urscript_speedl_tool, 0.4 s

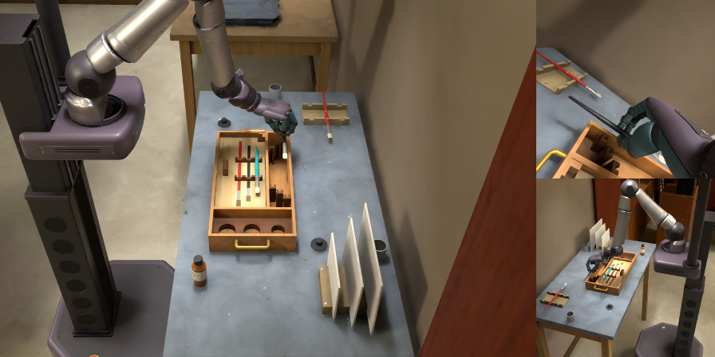R 65 998 1310, 27 96 1, 96 -27 2, 6, tips 15 36 124, 24 57 125, 6 57 125, -10 43 56, -22 42 51. Base. Camera 1108, 1 67 74, 100 -2 0

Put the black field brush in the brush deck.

speedl(in_tool([-0.188, -0.175, -0.035, -0.04, 0.01, 0.00]), a=5)
rq_move(255)
set_thumb([0.000, 0.000, 0.000])
set_index([0.000, 0.000, 0.000])
set_middle([0.000, 0.000, 0.000])
set_ring([0.000, 0.000, 0.000])
set_little([0.000, 0.000, 0.000])
set_base([0.000, 0.000, 0.000])
